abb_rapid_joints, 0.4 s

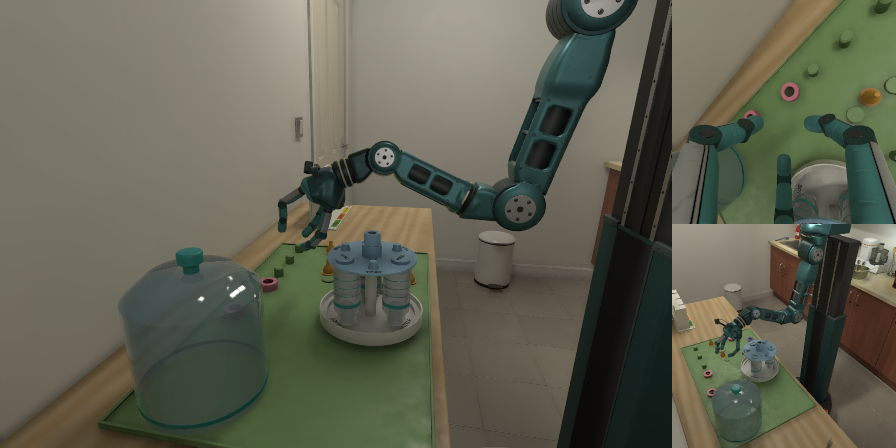R joints 4 6 109 15 -46 158, 581 -14 156, 52 -3 -86, -84 -21 -50, 56, tips 0 -36 153, 31 18 153, -31 18 152. Torso joints 800. Base. Camera 383 749 421, 14 -94 -30, -99 -15 -1
MoveAbsJ [4.0,6.1,109.0,14.6,-45.8,157.9], vmax, fine, tool0;
g_MoveTo 55.5;
Set_thumb [0.0,-36.2,152.6];
Set_index [31.1,18.0,152.6];
Set_middle [-31.3,18.1,152.2];
Set_torso [799.7];
Set_base [0.0,0.0,0.0];

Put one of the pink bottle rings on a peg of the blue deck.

MoveAbsJ [3.8,22.4,78.0,4.2,-41.0,164.9], vmax, fine, tool0;
g_MoveTo 55.3;
Set_thumb [0.0,-36.5,152.6];
Set_index [31.4,17.7,152.6];
Set_middle [-31.1,18.5,152.2];
Set_base [0.2,0.0,0.0];
